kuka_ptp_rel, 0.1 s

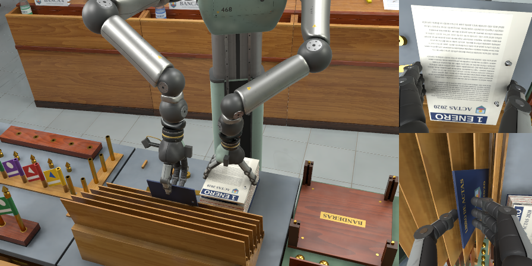R joints 100 36 -122 93 -60 -12 -13, 624 -267 237, 29 -12 -95, -88 35 -32, 21, tips 0 -21 145, 23 19 146, 0 18 146, -23 18 146. L joints 69 -4 -101 66 -72 -12 48, 464 -85 99, -5 -2 -100, 38 93 -4, 126, tips 0 83 140, 23 -80 143, 0 -80 143, -23 -79 143. Torso joints 889. Base. Camera 1560 -166 1165, -78 -1 -62, 4 100 -6

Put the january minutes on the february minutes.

R: GRIP(16.8)
R: SET_thumb({thumb_x 0.0, thumb_y 2.6, thumb_z 0.0})
R: SET_index({index_x 0.0, index_y -2.8, index_z 0.2})
R: SET_middle({middle_x 0.0, middle_y -2.1, middle_z 0.0})
R: SET_ring({ring_x 0.0, ring_y -2.1, ring_z 0.0})
L: PTP_REL {A1 -0.38, A2 -0.20, A3 -0.28, A4 -0.62, A5 0.45, A6 -0.08, A7 -0.40}
L: SET_thumb({thumb_x 0.0, thumb_y 8.7, thumb_z -3.5})
L: SET_index({index_x 0.0, index_y -4.5, index_z -1.5})
L: SET_middle({middle_x 0.0, middle_y -5.5, middle_z -1.9})
L: SET_ring({ring_x 0.0, ring_y -4.0, ring_z -1.4})
